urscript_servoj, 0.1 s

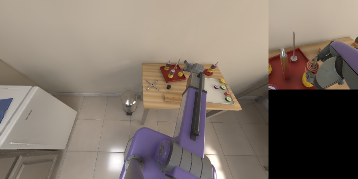R joints 5 85 114 11 -42 24, 785 0 120, 19 40 -90, 91 -42 0, 5, tips 16 37 121, 15 81 123, 6 33 76, -8 29 68, -17 31 61. Torso joints 706. Base. Camera 20 196 810, 49 19 -85, 36 -93 0
servoj([0.0793, 1.4822, 0.114, 0.1876, -0.7245, 0.4169])
rq_move(242)
set_thumb([0.016, 0.037, 0.121])
set_index([0.015, 0.081, 0.123])
set_middle([0.006, 0.033, 0.076])
set_ring([-0.008, 0.029, 0.068])
set_little([-0.017, 0.031, 0.061])
set_torso([0.706])
set_base([0.000, 0.000, 0.0000])

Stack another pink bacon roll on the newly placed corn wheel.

servoj([0.0794, 1.4379, 0.116, 0.1956, -0.6802, 0.4051])
rq_move(255)
set_thumb([0.016, 0.040, 0.120])
set_index([0.015, 0.077, 0.123])
set_little([-0.017, 0.031, 0.062])
set_base([0.000, 0.000, -0.0001])
